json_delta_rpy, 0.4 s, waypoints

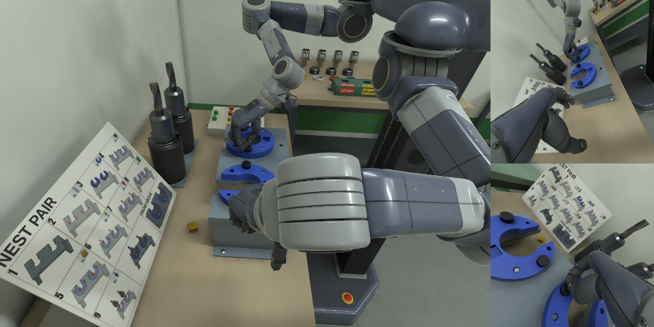R 395 71 174, 2 1 -100, 95 30 2, 0, tips 18 50 117, 22 56 126, 8 54 123, -10 42 57, -22 41 52. L 346 478 291, 0 0 -100, -34 94 0, 73, tips 14 -3 124, 24 -90 125, 6 -91 125, -10 -40 66, -21 -39 60. Base. Camera 379 738 656, 1 -77 -64, -100 -5 3

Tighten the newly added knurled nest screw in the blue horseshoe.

{"right": {"position": {"x": -5.0, "y": 0.4, "z": -0.1}, "rotation": {"roll": -0.1, "pitch": 0.4, "yaw": 0.3}, "grip": 0.54, "thumb": {"thumb_x": -2.9, "thumb_y": -39.4, "thumb_z": 5.8}, "index": {"index_x": 2.2, "index_y": 21.5, "index_z": 0.9}, "middle": {"middle_x": -1.6, "middle_y": 24.0, "middle_z": 1.8}, "ring": {"ring_x": 0.0, "ring_y": -2.6, "ring_z": 7.9}, "little": {"little_x": 0.8, "little_y": -1.2, "little_z": 6.3}}, "left": {"position": {"x": -1.2, "y": 0.2, "z": 0.2}, "thumb": {"thumb_x": 0.1, "thumb_y": -0.1, "thumb_z": 0.0}, "index": {"index_x": 0.1, "index_y": -0.7, "index_z": 0.1}, "middle": {"middle_x": 0.0, "middle_y": 0.2, "middle_z": 0.0}, "ring": {"ring_x": 0.0, "ring_y": -0.2, "ring_z": -0.1}, "little": {"little_x": 0.3, "little_y": 0.1, "little_z": 0.0}}}
